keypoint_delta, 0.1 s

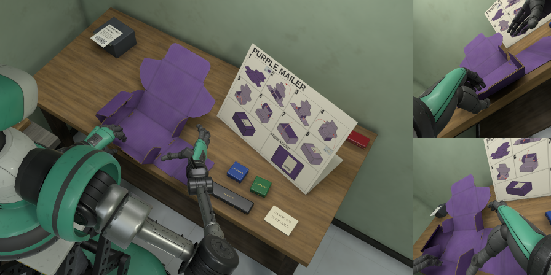R -91 1204 763, -70 42 58, 66 7 74, 96, tips 15 -36 106, 21 130 107, 4 130 108, -12 130 104, -30 123 85. L -295 1252 781, 27 90 35, -54 44 -71, 30, tips 15 -25 125, 21 -69 125, 4 -69 125, -13 -70 121, -27 -72 109. Base. Camera 2103, 0 84 54, 100 0 0

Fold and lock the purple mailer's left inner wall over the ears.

R500500500t499500501i500500500m500500500r500500500l500501499 L500500500503498503498502497t500494498i500502499m500501500r500503500l500503500 B500500500
